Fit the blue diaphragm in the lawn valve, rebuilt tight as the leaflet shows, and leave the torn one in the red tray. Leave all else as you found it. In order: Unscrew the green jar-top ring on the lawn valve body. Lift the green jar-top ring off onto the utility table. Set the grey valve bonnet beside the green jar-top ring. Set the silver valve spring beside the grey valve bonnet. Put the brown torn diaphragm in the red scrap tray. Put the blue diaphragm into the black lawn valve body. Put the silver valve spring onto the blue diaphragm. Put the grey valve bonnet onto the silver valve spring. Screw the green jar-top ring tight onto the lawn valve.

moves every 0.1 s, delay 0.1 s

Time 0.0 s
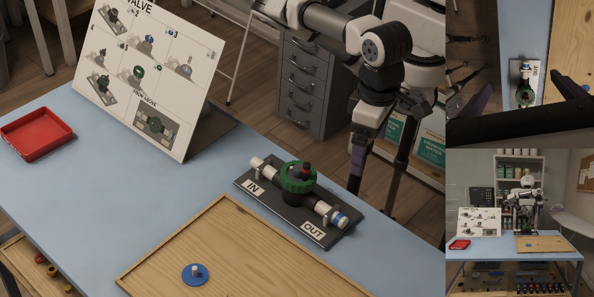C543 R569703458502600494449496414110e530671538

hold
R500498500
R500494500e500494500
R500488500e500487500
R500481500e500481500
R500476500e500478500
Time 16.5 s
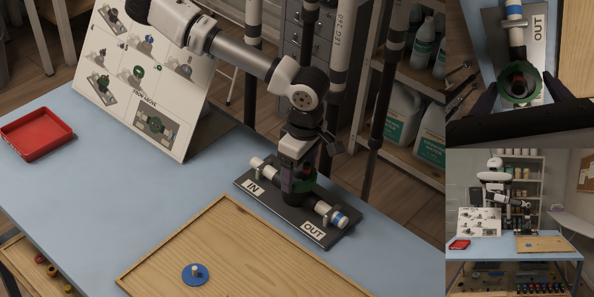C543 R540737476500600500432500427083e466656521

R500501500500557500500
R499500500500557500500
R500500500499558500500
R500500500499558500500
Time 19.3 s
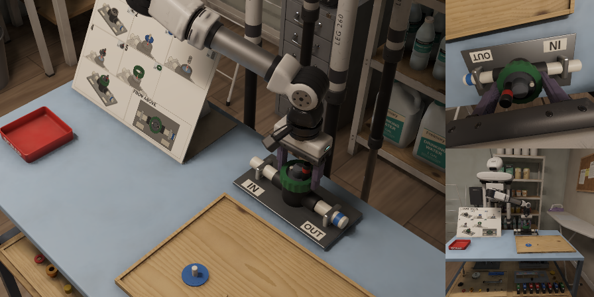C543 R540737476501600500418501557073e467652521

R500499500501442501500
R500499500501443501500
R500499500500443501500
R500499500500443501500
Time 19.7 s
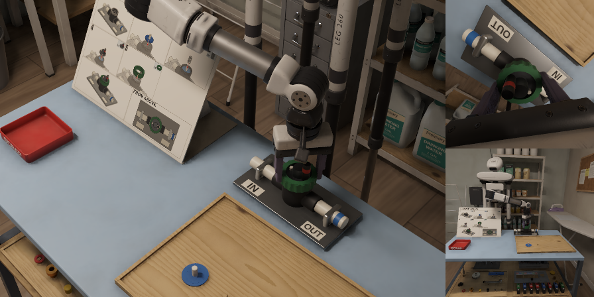C543 R540737476501600500402501481073e466655521

R500499500500442501500
R500499500500442501500
R500498500499442501500
R500498500499443501500
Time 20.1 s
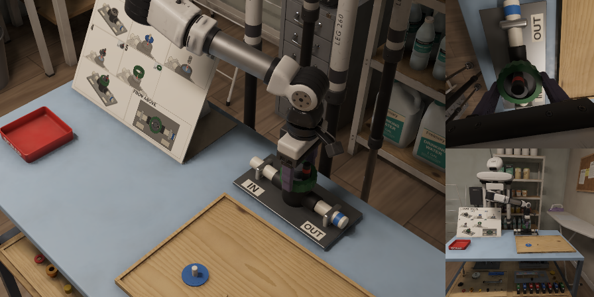C543 R540737476501600501445501416073e466657521

R500498500499443501500
R500498500500442501500
R500498500500442500500
R500498500500443500500
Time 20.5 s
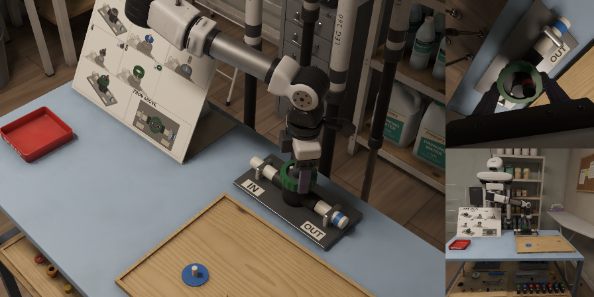C543 R540736476500600500522500402073e466658521

R500498500500443500500
R500498500500442500500
R500498500500442500500
R500498500500443500500
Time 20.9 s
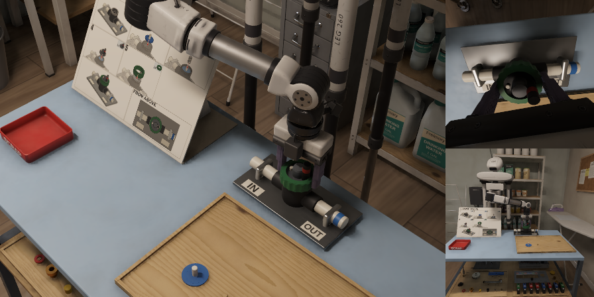C543 R540736476500600500585500447073e465660521

R500498500500443501500
R500497500501442501500
R500497500501442501500
R500497500500446501500
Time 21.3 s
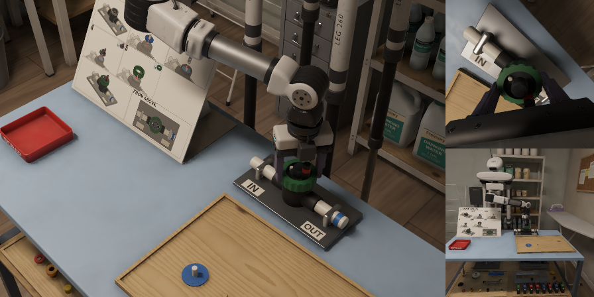C543 R540736476501600500597500524073e465661522

R500497500500465500500
hold
hold
hold
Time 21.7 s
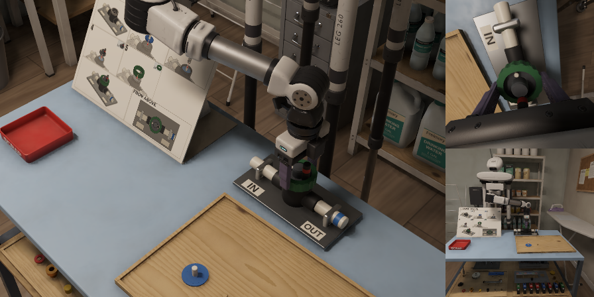C543 R540736476500600500573500569073e465662522

R500498500500500500510
hold
hold
R500499500
R500500500500512500500e500502500
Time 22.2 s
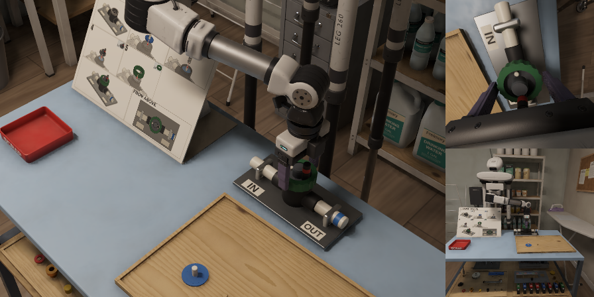C543 R540735476500600500573500569083e465661522

R500500500500533500500
R500501501500550500500
R500501500500556500500
R500501500499557500500
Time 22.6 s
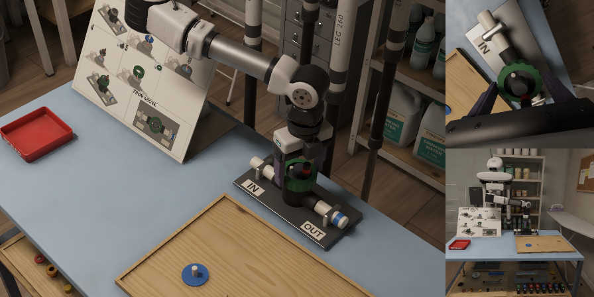C543 R540736476500600500593500536083e465661522

R500500500499557500500
R500500500500558500500
R500500500500558500500
R500500500500557500500
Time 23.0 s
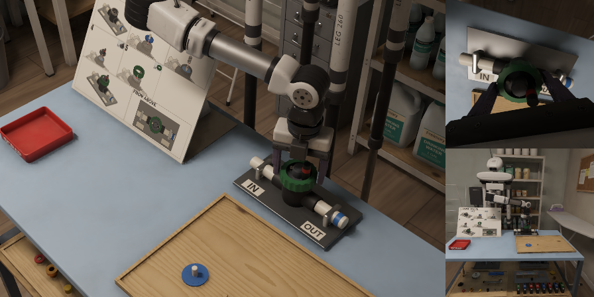C543 R540736476500600500591500459083e465660521

R500500501499557500500e500500500
R500500500499557499500
R500500500499558499500
R500500500500558500500
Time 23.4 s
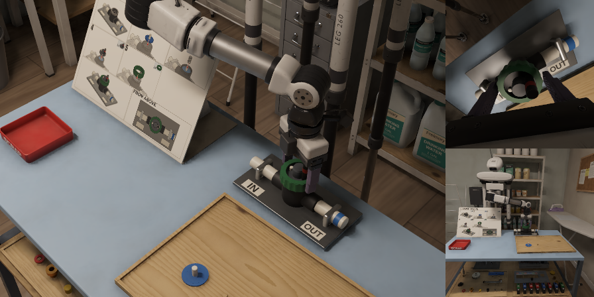C543 R540736476500600500534500406083e465659521

R500500500500557500500
R500500500499557500500
R500500500499557500500
R500500500499558500500
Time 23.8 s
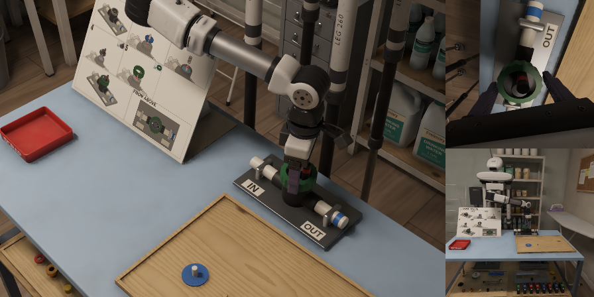C543 R540736476500600500457500410083e466657521

R500501500500558499500
R500501500500557499500
R500500500500557500500
R500500500499557500500
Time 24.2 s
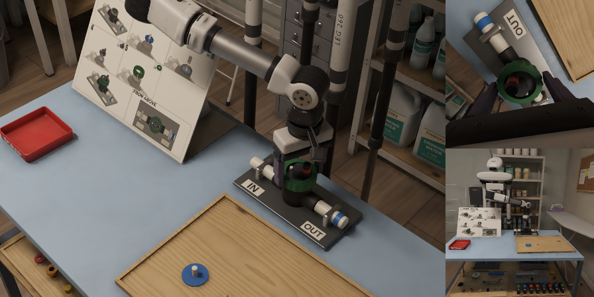C543 R540736476500600500405500468083e466655521

R500500500499558500500
R499500500500558500500
R500500500500557500500
R500500500500557500500
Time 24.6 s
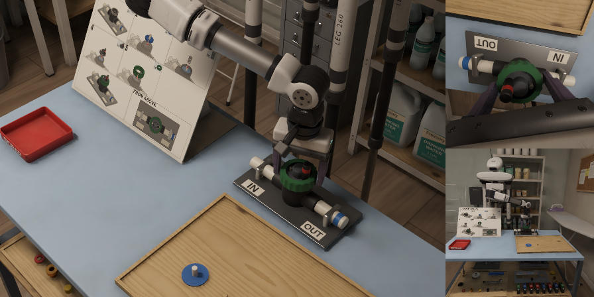C543 R540736476500600500411500546083e467652521

R500500500499557500500
R500500500499558500500
R500500500499557499500
R500500500500545499500
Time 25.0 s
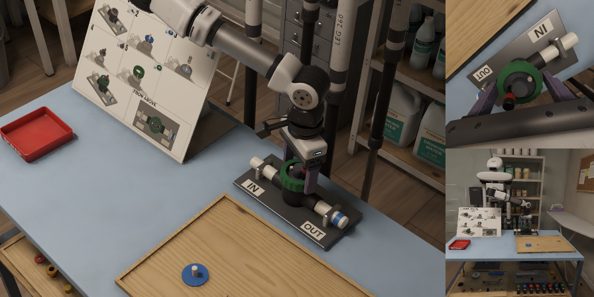C543 R540736476500600500471500596083e468649521

R500500500500524500500
hold
R500500500500501500500
R500500500500500500460
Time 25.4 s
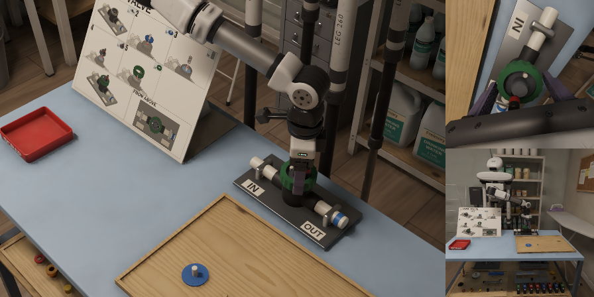C543 R540736476500600500512500599083e469647521

R500500500500500500460
R500500500500500500460
hold
R500500500500500500460
R500500500500500500490
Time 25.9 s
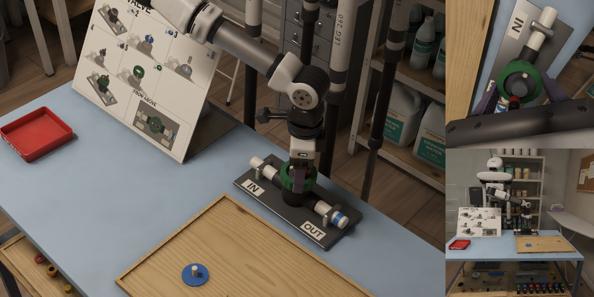C543 R540736476500600500512500599073e469647521

R500500500500488500490
R500500500500466500490
R500500500501449500500
R500499500501443500500
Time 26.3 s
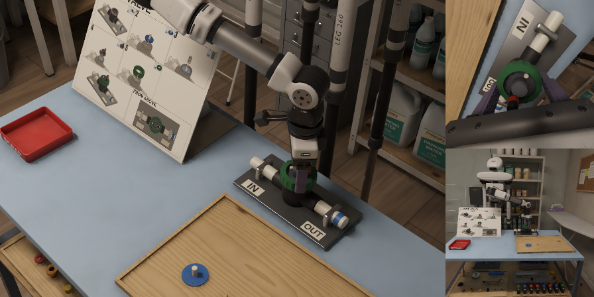C543 R540736476500600500493500600073e469648521

R500499500501443501500
R500499500501442501500
R500499500501442501500
R500499500501442501500
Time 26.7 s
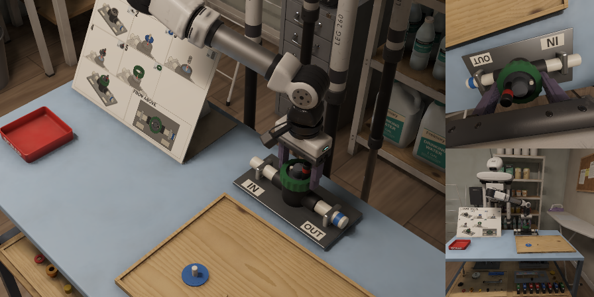C543 R540736476500600499424501565073e467651522

R500499500501443501500
R500499500501442501500
R500498500501442502500
R500498500500442502500
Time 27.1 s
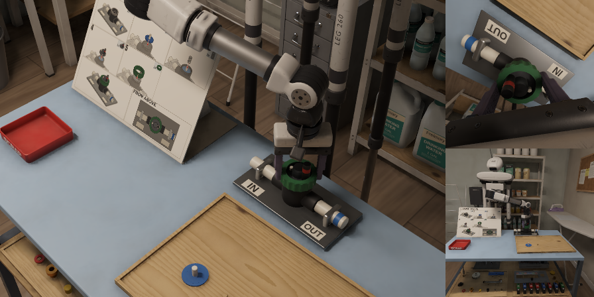C543 R540736476501600500400501490073e466654522

R500498500500442501500
R500498500500442501500
R500498500500442501500
R500498500500443501500
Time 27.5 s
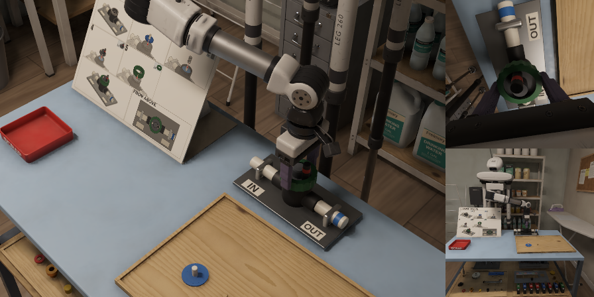C543 R540736476501600500438501421073e466656522

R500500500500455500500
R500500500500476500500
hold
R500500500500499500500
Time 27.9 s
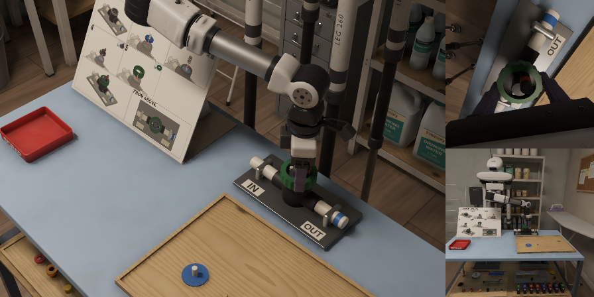C543 R540735476500600500494500400073e466657522

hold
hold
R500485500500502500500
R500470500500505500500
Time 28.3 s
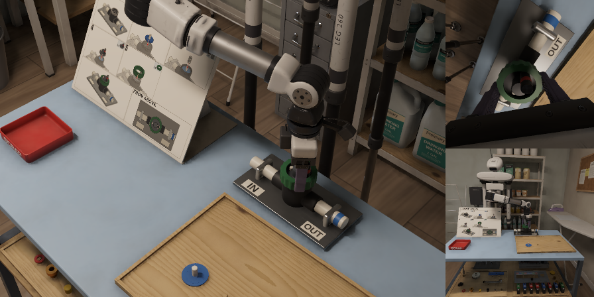C543 R540735476500600500495500400073e466657522

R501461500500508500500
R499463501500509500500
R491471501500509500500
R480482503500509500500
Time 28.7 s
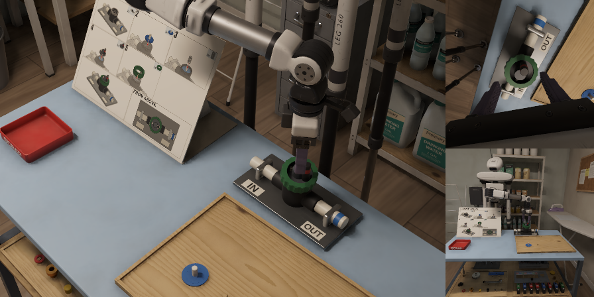C543 R540720476500600499485499401071e466650524

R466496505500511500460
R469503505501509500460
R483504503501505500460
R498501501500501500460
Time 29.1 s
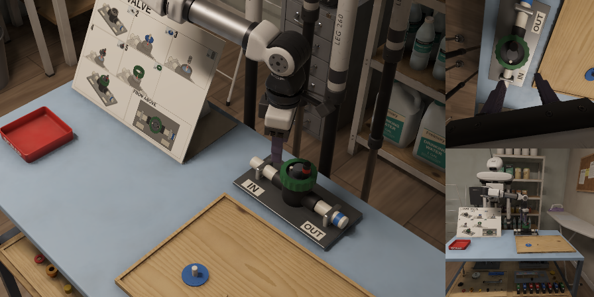C543 R529719477500600500472500404047e459648531

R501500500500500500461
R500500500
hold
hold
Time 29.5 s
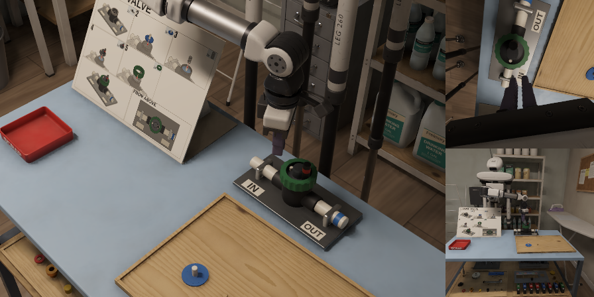C543 R529719477500600500472500404002e459648532

hold
R507501499500500500540
R515502497500500500540
R520503497500500500540
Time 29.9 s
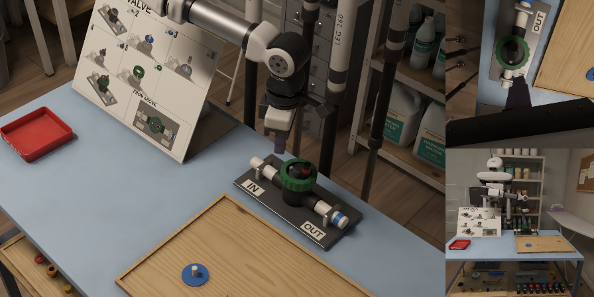C543 R531719477500600500472500404000e459648531

R520503497500500500540
R519503497500500500540
R517502497500500500540
R512502498500500500540
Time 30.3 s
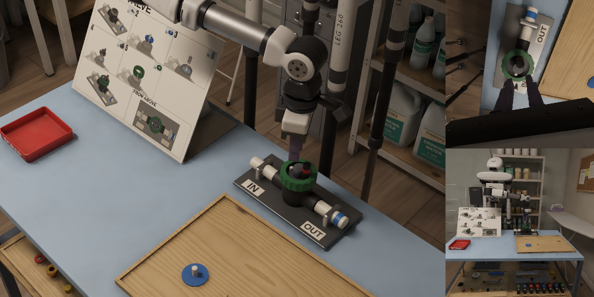C543 R538720476500600500472500404030e464649526

R505501499499500500540
R500500500499500500538
R499499500500500500500
hold
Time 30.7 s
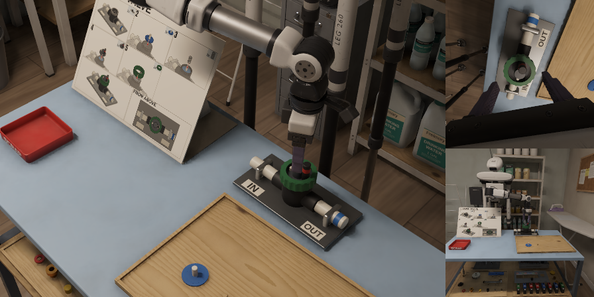C543 R540720476500600500472500404088e466649524

R500500500
R500506500
R500516500
R500525500
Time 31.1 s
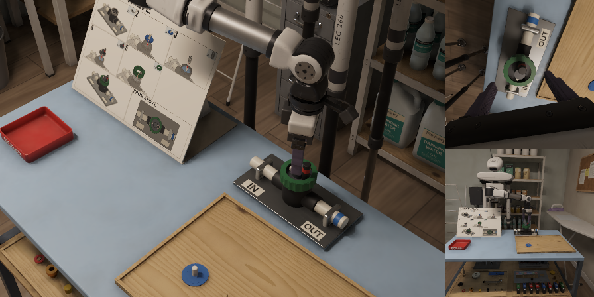C543 R540722476500600500472500404090e466649524

R500528500
R499527500
R500524500
R500518500
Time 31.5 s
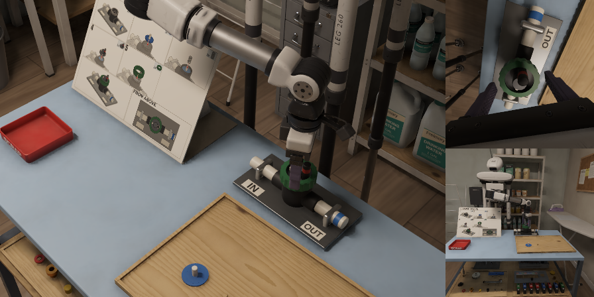C543 R540733476500600500472500404090e466654522

R500509500
hold
hold
R500500500500500500460
R500500500500500500460
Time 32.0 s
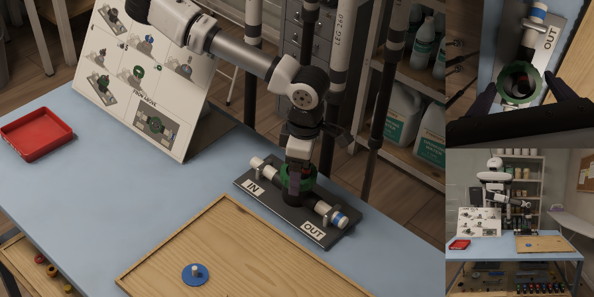C543 R540736476500600500472500404090e466656521

R500500500500500500460
R500499500500500500460
R500499499500500500460
R500499500500500500490
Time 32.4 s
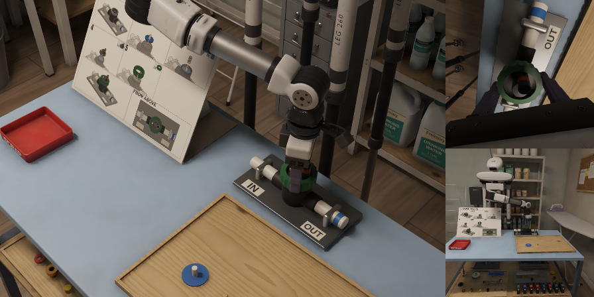C543 R540736476500600500472500404073e466656521

R500499500500500500490
R500499500500500500490
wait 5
R500500500
hold
R500499500
R500497500
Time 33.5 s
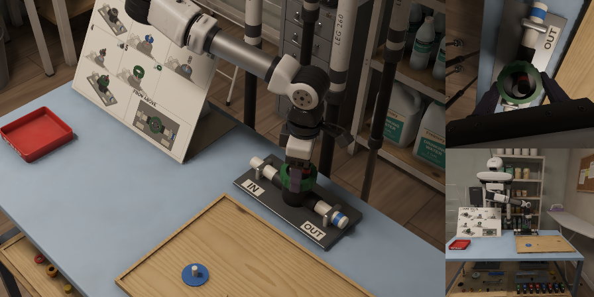C543 R540736476500600500472500404073e466656521

hold
hold
hold
R500485500500502500500
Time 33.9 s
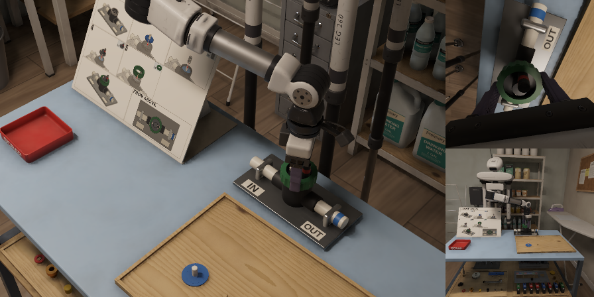C543 R540735476500600500472500404073e466656521

R500470500500505500500
R500461499500507500500
R500463500500509500500
R492471501500510500500
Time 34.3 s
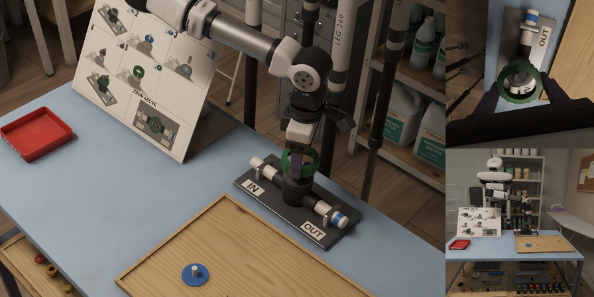C543 R540724475500600500465500406073e466651523

R481482503500510500500
R465496506500511500500
R453506507500513500500
R447514508500514500500
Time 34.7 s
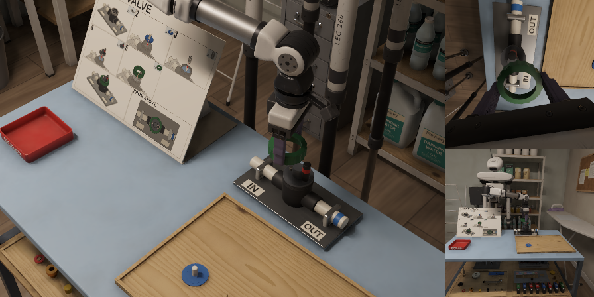C543 R531718477500600500451500413073e462646529

R447517508500515500500
R447519509500515501500
R447519509500515501500
R447519509500515500500
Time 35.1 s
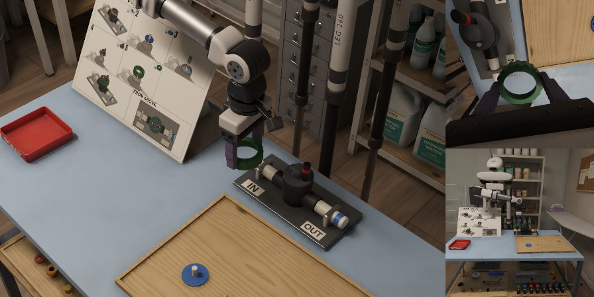C543 R509725480500600500434500425073e451648543

R447519508500515500500
R447519509500515500500
R448519509500515500500
R447519509500515501500
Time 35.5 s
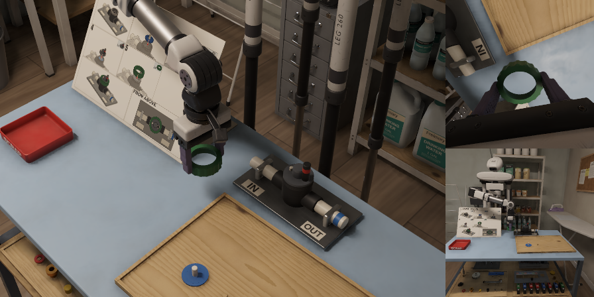C543 R488733483500600500420500440073e444652556

R448519508500515501500
R448521508500515500500
R450523508500515500500
R456527507500514500500
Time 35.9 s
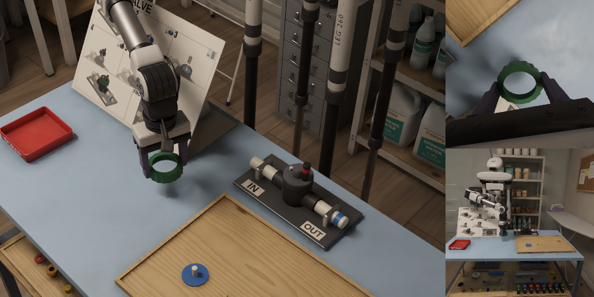C543 R467741486500600500409500458073e440656566

R465529506500513501500
R479526503500508501500
R492520501
R499512500
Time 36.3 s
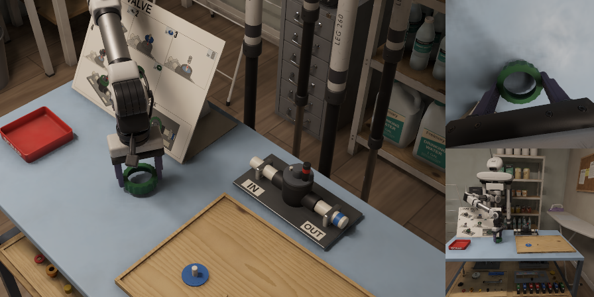C543 R455752488500600500404500472073e439662570

hold
hold
R500501500500500500517
hold
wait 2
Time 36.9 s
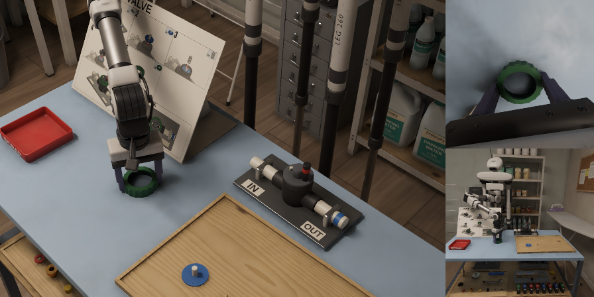C543 R455754488500600500404500472073e439663570

hold
hold
R501497500
R501485500
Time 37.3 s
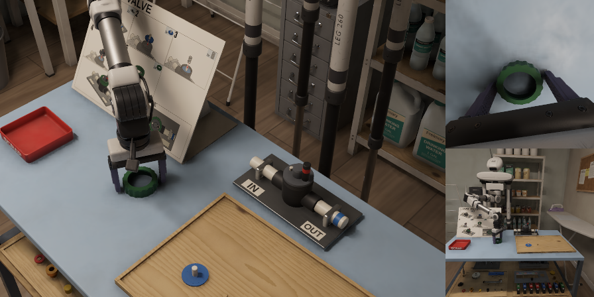C543 R455754488500600500404500472090e439664570

R503471499499501500460
R514463498496501499460
R528463496494502499460
R539469494493502499460
